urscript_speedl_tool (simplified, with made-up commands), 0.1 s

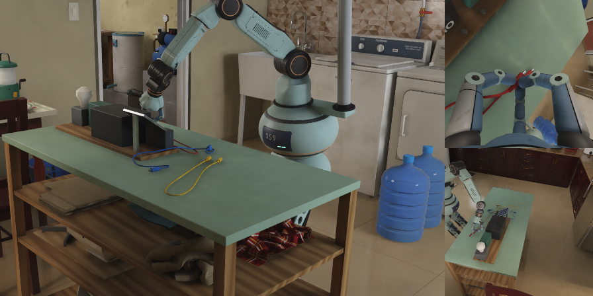R -292 523 2131, -29 85 45, 51 -26 82, 8, tips 0 -14 133, 7 4 130, -11 9 133. Base. Camera 565, 1 28 96, 100 -3 0

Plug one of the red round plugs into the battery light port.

speedl(in_tool([0.012, 0.000, -0.017, 0.06, 0.05, -0.21]), a=5)
rq_move(255)
set_thumb([0.000, 0.000, 0.000])
set_index([0.000, 0.000, 0.000])
set_middle([0.000, 0.000, 0.000])
set_base([0.000, 0.000, 0.00])
